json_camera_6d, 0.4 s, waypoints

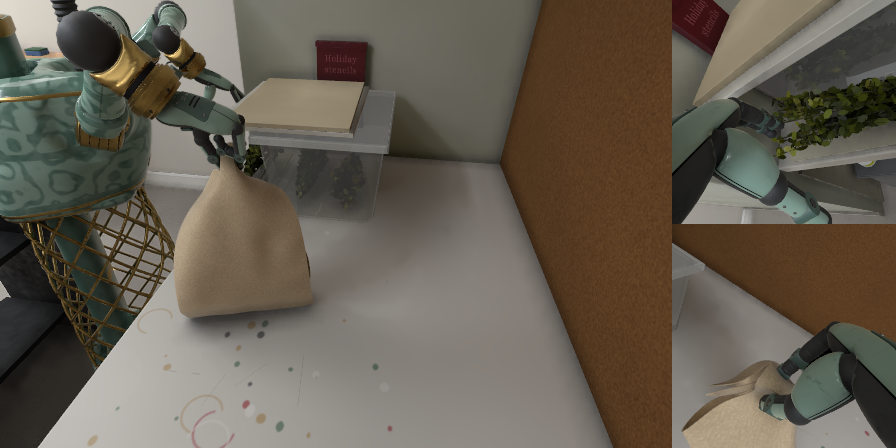R -137 -81 533, 10 62 77, 98 6 -17, 5, tips 12 23 104, 15 44 106, 5 38 53. L -273 -268 980, -1 82 57, -92 21 -32, 81, tips 13 10 103, 18 -89 104, 3 -89 105. Camera 482, 1 -83 -57
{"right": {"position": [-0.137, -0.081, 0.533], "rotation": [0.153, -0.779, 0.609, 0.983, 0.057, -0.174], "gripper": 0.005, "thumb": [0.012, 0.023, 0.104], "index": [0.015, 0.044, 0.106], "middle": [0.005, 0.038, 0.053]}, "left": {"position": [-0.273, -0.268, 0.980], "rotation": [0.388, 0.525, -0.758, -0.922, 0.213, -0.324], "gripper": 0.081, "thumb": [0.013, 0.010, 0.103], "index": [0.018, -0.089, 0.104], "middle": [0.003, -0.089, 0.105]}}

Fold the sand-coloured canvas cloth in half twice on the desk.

{"right": {"position": [-0.141, -0.152, 0.538], "rotation": [0.131, -0.873, 0.471, 0.982, 0.051, -0.179], "gripper": 0.000, "thumb": [0.013, 0.031, 0.102], "index": [0.016, 0.034, 0.102], "middle": [0.005, 0.038, 0.053]}, "left": {"position": [-0.273, -0.267, 0.980], "rotation": [0.388, 0.524, -0.758, -0.922, 0.214, -0.324], "gripper": 0.081, "thumb": [0.013, 0.010, 0.103], "index": [0.018, -0.089, 0.104], "middle": [0.003, -0.089, 0.105]}}
